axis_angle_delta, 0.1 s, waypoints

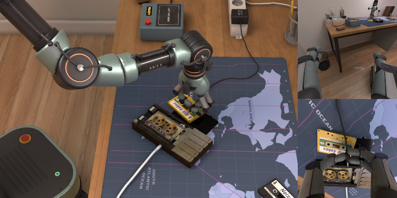R 434 -560 42, 0 0 -100, 23 -97 0, 5, tips 0 -12 129, 12 9 131, -12 11 131. L 503 355 78, 33 -90 -28, -94 -33 -4, 126, tips 0 75 145, 12 -74 147, -12 -74 147. Camera -250 -1206 1137, 42 52 -75, 75 -66 -4

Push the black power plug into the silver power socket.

right position: -3.5 0.0 0.2; rotation: 0.06 -0.35 -0.93 6.5; gripper: 0.0; thumb: 0.0 1.4 -0.9; index: 0.0 -1.3 -0.8; middle: 0.0 -1.3 -0.8
left position: 0.0 0.1 0.0; rotation: 0.01 -0.99 0.13 0.1
